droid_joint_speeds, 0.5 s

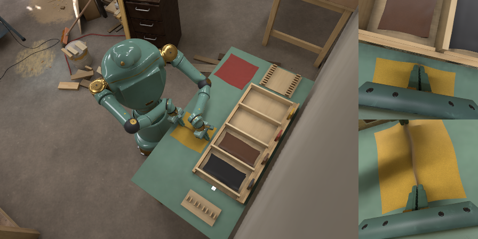R joints 93 -6 -114 102 71 -83 123, 403 118 825, 44 20 -87, 41 -91 0, 2. L joints 56 28 -55 93 66 -114 109, 583 201 826, 38 17 -91, 41 -91 0, 2. Torso joints 285. Base. Camera 1124 -169 2396, -43 16 -89, 51 85 -9

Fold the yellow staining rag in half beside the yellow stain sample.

[0.16, 0.03, 0.13, 0.11, 0.21, -0.09, 0.00, 0.99, 0.10, 0.01, 0.07, 0.11, 0.24, -0.27, 0.13, 1.00, 0.000, 0.000, 0.000, 0.000]
